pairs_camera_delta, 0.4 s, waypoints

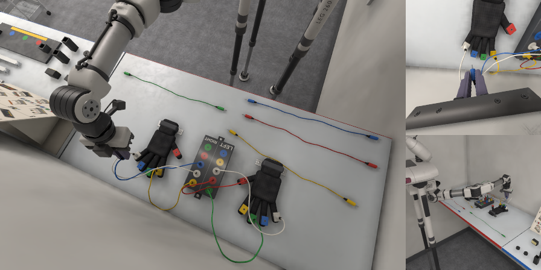R -238 60 546, 4 53 85, 100 4 -7, 11. Base. Camera 1534, -7 -29 -95

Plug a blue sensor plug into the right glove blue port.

position x=+6 y=+14 z=+11 rotation rx=-14.7 ry=+0.8 rz=+9.8 grip=-11 | base forward=+0 left=+0 turn_left=+0.0
